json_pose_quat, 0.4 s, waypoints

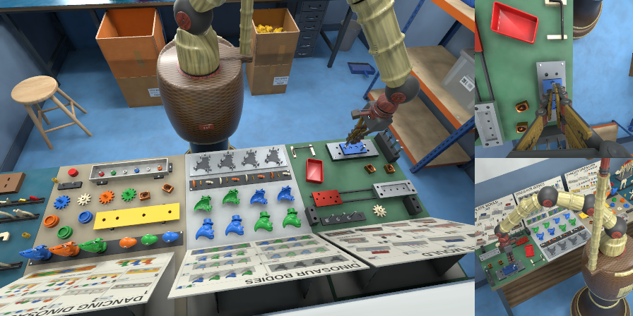R 374 572 96, -14 0 -99, -99 1 14, 4. Base. Camera 879 27 800, -56 9 -83, 14 99 2
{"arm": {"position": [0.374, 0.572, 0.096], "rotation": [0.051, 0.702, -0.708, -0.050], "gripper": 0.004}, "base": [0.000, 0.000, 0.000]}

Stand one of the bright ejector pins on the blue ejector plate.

{"arm": {"position": [0.373, 0.571, 0.087], "rotation": [0.056, 0.702, -0.709, -0.046], "gripper": 0.000}}
